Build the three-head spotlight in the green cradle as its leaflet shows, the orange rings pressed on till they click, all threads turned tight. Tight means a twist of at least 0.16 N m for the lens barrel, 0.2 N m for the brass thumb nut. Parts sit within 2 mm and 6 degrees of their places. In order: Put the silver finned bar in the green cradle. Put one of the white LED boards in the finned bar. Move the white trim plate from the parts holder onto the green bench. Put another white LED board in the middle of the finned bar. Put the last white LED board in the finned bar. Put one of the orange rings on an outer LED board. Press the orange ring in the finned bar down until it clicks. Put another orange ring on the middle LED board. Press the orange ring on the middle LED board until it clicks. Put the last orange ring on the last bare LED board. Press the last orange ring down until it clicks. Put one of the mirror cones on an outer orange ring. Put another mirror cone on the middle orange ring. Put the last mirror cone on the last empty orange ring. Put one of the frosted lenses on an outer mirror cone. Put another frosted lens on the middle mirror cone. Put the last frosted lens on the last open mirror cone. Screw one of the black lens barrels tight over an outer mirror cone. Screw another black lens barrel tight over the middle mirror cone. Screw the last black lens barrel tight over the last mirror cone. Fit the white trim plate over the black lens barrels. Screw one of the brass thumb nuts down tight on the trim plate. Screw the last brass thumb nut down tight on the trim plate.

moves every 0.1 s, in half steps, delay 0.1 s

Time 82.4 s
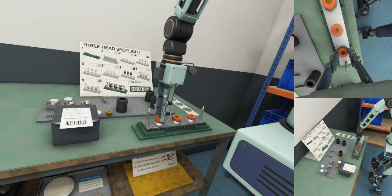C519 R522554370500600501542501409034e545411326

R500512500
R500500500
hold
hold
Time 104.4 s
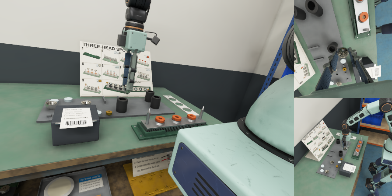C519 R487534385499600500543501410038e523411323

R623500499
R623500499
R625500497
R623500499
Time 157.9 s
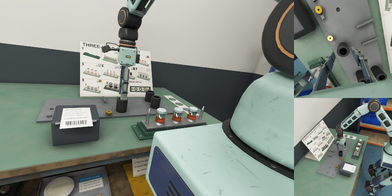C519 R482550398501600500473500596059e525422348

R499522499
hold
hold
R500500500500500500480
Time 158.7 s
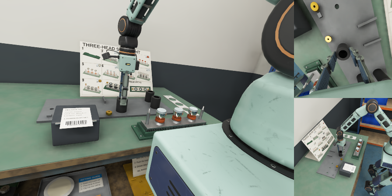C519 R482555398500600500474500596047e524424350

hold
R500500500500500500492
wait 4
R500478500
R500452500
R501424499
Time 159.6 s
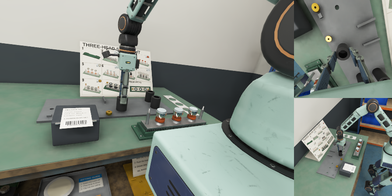C519 R482552398500600501473500596047e524423349

R506408500499498501500
R527410497497486500500
R554428491499472499500
R586462484500456500500
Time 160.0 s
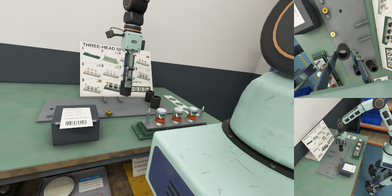C519 R487533398500600500466500594047e531415341

R609486480500444500500
R617498480497440500500
R618500482499440499500
R619500479499438499500
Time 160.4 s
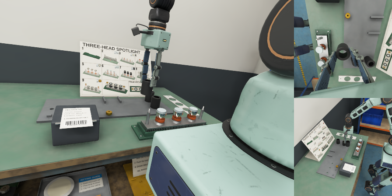C519 R507530394499600501435499576047e544408333

R619500479499438499500
R617500480499440499500
R617500480500438500500
R613500478500440500500
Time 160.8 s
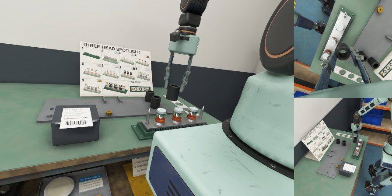C519 R536530390499600500406499534047e554404325

R604500481499446499500
R574508487499460499500e539502492
R540514493500478497500e547506501
R517510498500490497500e530506503
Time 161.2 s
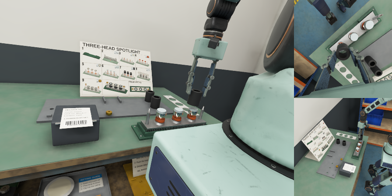C519 R556531386499600500400499499047e563403321

Re510502502
hold
hold
hold
R500504500
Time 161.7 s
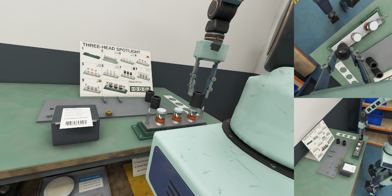C519 R557532386500600500400500497047e566404321

R500508503501500501500
R500512503
R500512500503500500500
R499510501e510504505
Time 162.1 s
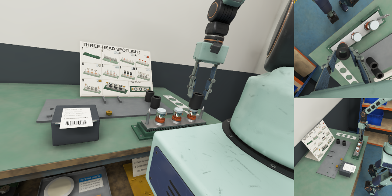C519 R557534386499600500400499497047e567404322

R500510500
R501510501
R500510500
R500510500
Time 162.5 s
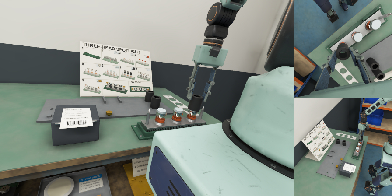C519 R557536387499600501400500497047e569405323

R500512500e512506508
R499512499e514506509
R500510500e510506508
R500510500e507506507
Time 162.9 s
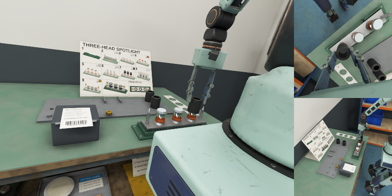C519 R557539386500600501400500497047e571406325

R500512500e508506509
R500512500e508506509
R500510500e507506507
R500510500
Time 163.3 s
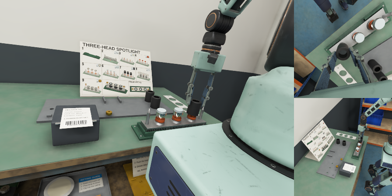C519 R557541387500600501400500497047e573407327

R500510500
R500510500
R500510500
R500512500
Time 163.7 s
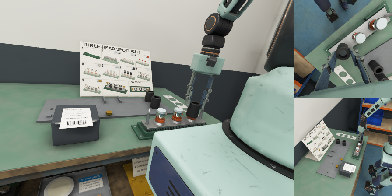C519 R557544387500600501400500497047e573408329

R500512500
R500510500
R500510500
R500510500
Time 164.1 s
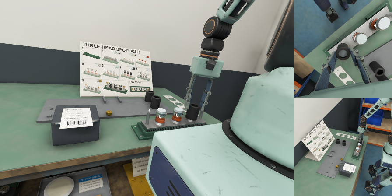C519 R557546387500600501400500497047e574409331

R500510500
R497510500
R500500500
hold
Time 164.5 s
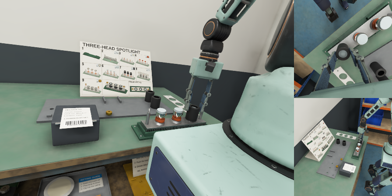C519 R557547387500600502400500497047e574410332

hold
hold
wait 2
R500498500499512501500
R499498501499538501500
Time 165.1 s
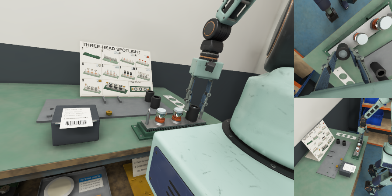C519 R557547387500600501400500497047e574410332

R499498499499562501500
R499498499501578501500
R499498499501588501500
R499498501499590501500
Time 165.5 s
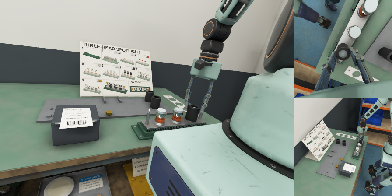C519 R557547387500600501411499546047e570409332

R499498501499590501500
R499498501501590501500
R497498500500590500500
R499500501499592501500
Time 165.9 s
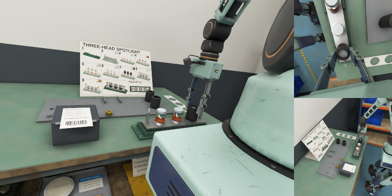C519 R557547387500600501461499592047e565408332

R499500501500590503500
R499500501500590500500
R499498501500590500500
R499498501499590501500
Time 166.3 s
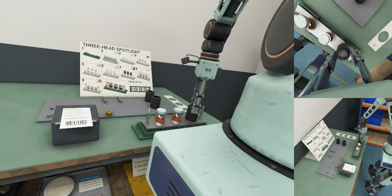C519 R557548386499600501520499598047e560408333

R499498501500590503500
R499500501500590500500
R499500501500592500500
R500500503499590501500
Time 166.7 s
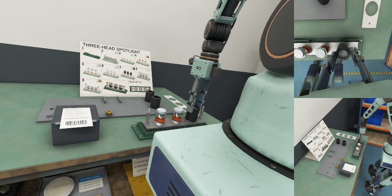C519 R557548386500600501583500555047e556407333

R500498503500590503500
R500498503501590501500
R501500501501590501500
R501500501501590501500
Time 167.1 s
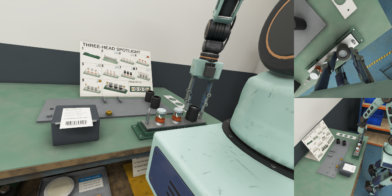C519 R557548386499600501599501489047e551408333

R501500501500590503500
R501500501500590503500
R501500501500592500500
R501500501500592500500
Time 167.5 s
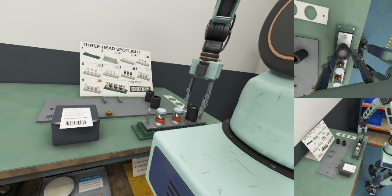C519 R557548386499600501570501428047e546408333

R501500501500590500500
R501498501500590500500
R503498500500592500500
R503498500500590500500
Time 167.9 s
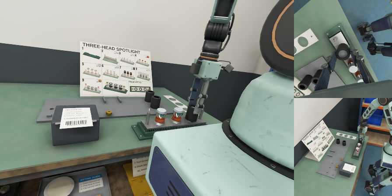C519 R557548386499600501515501401047e541409334

R501498501500590500500
R500498500499590501500
R500498500499590501500
R500498500500590500500
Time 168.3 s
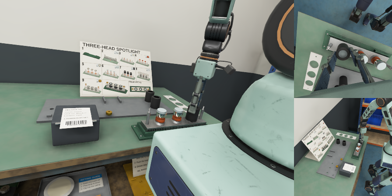C519 R557548387499600501449501414047e535410334

R500500500500590500500
R501500499501590501500
R501498499500588503500
R500498500500580503500
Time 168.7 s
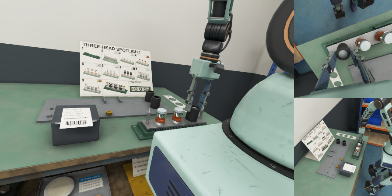C519 R557548387499600502403499474047e529412335

R500500500499566501500
R500500500499540501500
R500500500500514500500
hold
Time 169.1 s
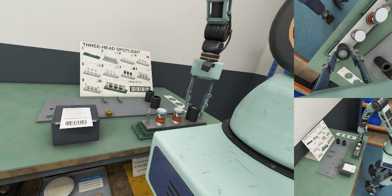C519 R557548387499600502401499514047e524414336

hold
R500500500497498500511
R500500500496492498500
R500500500497470497500
